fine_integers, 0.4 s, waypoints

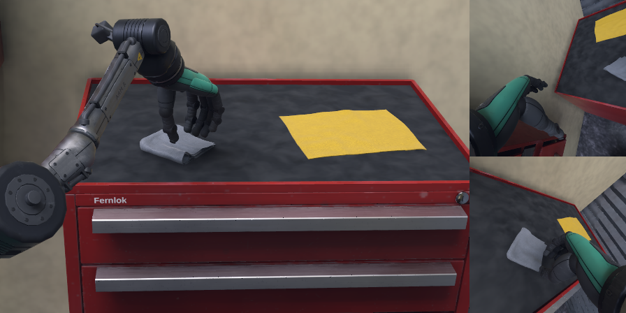R 610 -234 1017, 4 5 -100, 100 4 5, 25, tips 15 27 124, 21 67 125, 4 68 125, -13 69 122, -27 72 109. L 559 87 1224, 0 0 -100, -100 0 0, 96, tips 15 12 123, 21 -106 124, 4 -106 125, -13 -107 122, -28 -104 102. Camera -220 -1036 1541, 69 57 -44, 65 -76 3
60988,-23385,101679,-21727,-22639,-1030,2478,1512,2746,12391,2076,6669,12514,411,6779,12500,-1251,6920,12187,-2736,7155,10909,55935,8686,122408,22208,-22219,-13,9600,1502,1196,12309,2112,-10564,12424,397,-10618,12530,-1256,-10692,12154,-2815,-10437,10222

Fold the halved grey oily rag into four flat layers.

60565,-22332,98014,-21770,-23059,-420,2899,1512,2446,12391,2076,6869,12514,410,6944,12524,-1253,6913,12190,-2731,7191,10908,55942,8710,122402,22201,-22222,-12,9600,1502,1196,12309,2112,-10564,12424,397,-10618,12530,-1256,-10691,12154,-2815,-10437,10222
